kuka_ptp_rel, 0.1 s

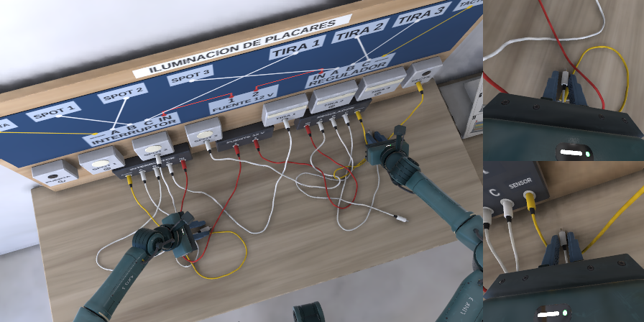R joints 92 59 -120 77 -120 23 49, 636 -444 18, 71 -5 -70, -7 -100 1, 18. L joints 87 46 -108 91 -59 43 -57, 507 124 19, 8 -62 -78, -99 -12 -1, 21. Torso joints 348. Base. Camera 334 63 1269, 26 -8 -96, -27 -96 0

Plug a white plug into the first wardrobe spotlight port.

R: PTP_REL {A1 0.08, A2 -0.07, A3 -0.03, A4 -0.14, A5 0.26, A6 -0.02, A7 -0.24}
R: GRIP(8.5)
L: PTP_REL {A1 0.19, A2 -0.06, A3 -0.09, A4 0.03, A5 -0.13, A6 0.05, A7 0.22}
L: GRIP(0.0)
